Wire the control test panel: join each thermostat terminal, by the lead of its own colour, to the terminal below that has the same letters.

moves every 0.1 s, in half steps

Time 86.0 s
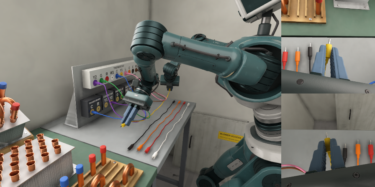C517 R544575528512571569598501482010e586502535 L483575401454571447424499565011e503500366

R475436469500466497500 L508436524497534500500
R460448465499464498500 L501446532500536500500
R449450463500462500500 L500450537500538500500
R446452460500462500500 L500452537500538500500
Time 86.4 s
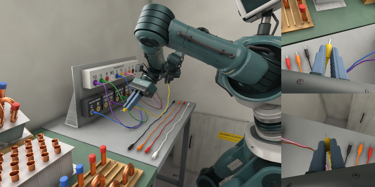C517 R537563520494571571600500509010e586494532 L484563408441571460444500583011e506492363

R446456460500464500500 L498456538500538500500
R442458461500462500500 L498460541500538500500e515472489
R441466459498462501500 L502470540500538500500
R439470457498462501500 L504478544500538500500
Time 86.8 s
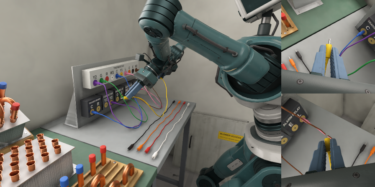C517 R524554512475571566593500536010e584489528 L484554416432570478470500595011e508486361

R438476456500464500500 L506486543502538499500
R437482454500464500500 L506492543502538499500
R435484451498462501500e483490480 L508494541500538500500
R436482453500462503500 L508494541500538500500
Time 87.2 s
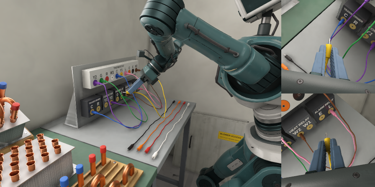C517 R511549502458571557580499560010e580488524 L486552425429571498498500600011e509485359

R436482455500462503500 L509494543500538500500
R436482453500462500500 L509494543500538500500
R436482453500462500500 L508496541500538500500
R437484454498464501500 L505496541502538499500
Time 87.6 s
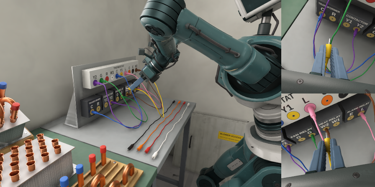C517 R497545492444571543560499580010e577488521 L487551435431570518526501597011e509486357

R443488462498470501500 L498506541502532499500
R454492474500476500500 L484520539500524500500
R463498487500484500500 L469538535500516500500
R473504500 L453552531e484528526
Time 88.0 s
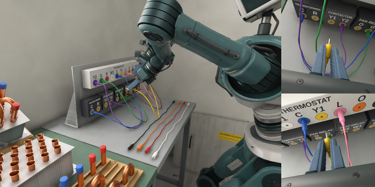C517 R487543486437571533546499589010e574489519 L485553442436571530543500590011e507490357

R477508506 L447562529e482532530
R480510510 L446562527e482536530
R481510509 L446562524500500500500e485538533
R481510509 L447558526
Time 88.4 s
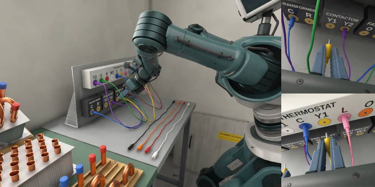C517 R482545488437571532544500590010e572492518 L472568449437571531544500590011e504497365

R484508509 L453552524
R486506508 L460546519
R489504505 L468536513
R492504503 L478522511
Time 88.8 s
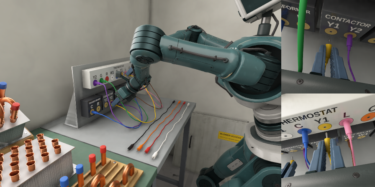C517 R479547489437571532544500590010e571493517 L464577453437571531544500590011e502504371

L487512507
hold
hold
hold
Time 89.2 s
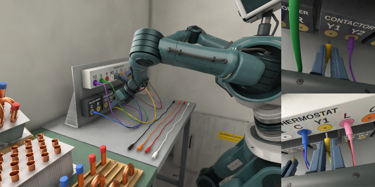C517 R478547490437571532544500590010e571494517 L462580454436571531544500590011e501506372

hold
R498500501 L498498501
R494498502 L495498504
R490498503 L492498506
R486500505 L487500507
